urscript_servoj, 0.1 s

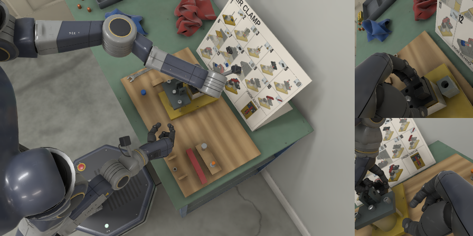R joints -18 -39 0 121 -12 -14 85, 373 -89 139, 50 73 -47, 82 -57 0, 10, tips 15 29 124, 15 64 125, 6 43 74, -10 40 66, -21 39 59. L joints -21 74 -95 25 60 -99 136, 567 14 91, 2 0 -100, -5 -100 0, 39, tips 14 -20 124, 24 -73 126, 6 -73 126, -10 -43 56, -22 -41 51. Torso joints 696. Base. Camera 267 -411 1049, 16 33 -93, 88 -48 -2
servoj([-0.3152, -0.6837, -0.0016, 2.1149, -0.2040, -0.2513, 1.4749]) # right
rq_move(229) # right
set_thumb([0.015, 0.029, 0.124]) # right
set_index([0.015, 0.064, 0.125]) # right
set_middle([0.006, 0.043, 0.074]) # right
set_ring([-0.010, 0.040, 0.066]) # right
set_little([-0.021, 0.039, 0.059]) # right
servoj([-0.3678, 1.2872, -1.6543, 0.4287, 1.0520, -1.7297, 2.3759]) # left
rq_move(152) # left
set_thumb([0.014, -0.020, 0.124]) # left
set_index([0.024, -0.073, 0.126]) # left
set_middle([0.006, -0.073, 0.126]) # left
set_ring([-0.010, -0.043, 0.056]) # left
set_little([-0.022, -0.041, 0.051]) # left
set_torso([0.696])
set_base([0.000, 0.000, 0.0000])

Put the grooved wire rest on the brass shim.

set_thumb([0.015, 0.030, 0.124]) # right
set_ring([-0.010, 0.040, 0.065]) # right
servoj([-0.3759, 1.2835, -1.6521, 0.4148, 1.0496, -1.7233, 2.3726]) # left
rq_move(192) # left
set_thumb([0.016, -0.042, 0.119]) # left
set_index([0.023, -0.063, 0.123]) # left
set_middle([0.006, -0.063, 0.122]) # left
set_ring([-0.010, -0.042, 0.056]) # left
set_little([-0.021, -0.041, 0.052]) # left
set_base([0.000, 0.000, -0.0002])
